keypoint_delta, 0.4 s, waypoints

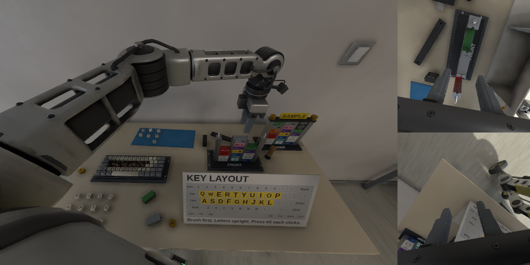R 443 295 41, 0 100 0, -64 0 -77, 44. L 170 320 361, 0 100 1, -3 1 -100, 44. Base. Head 19 45. Camera 555, 0 71 71, 100 0 0

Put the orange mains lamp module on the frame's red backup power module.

R501500500498500500498500500 L500496500500499500500499500 B500500500 E498500
